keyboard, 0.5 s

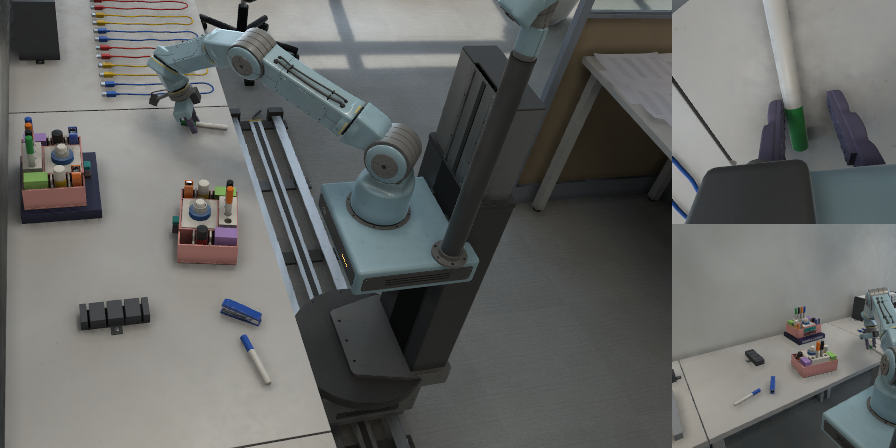R -190 1297 1767, 43 90 2, 3 0 -100, 36. Base. Camera 1313, 11 67 73, 99 -16 0

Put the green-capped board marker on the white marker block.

> x36
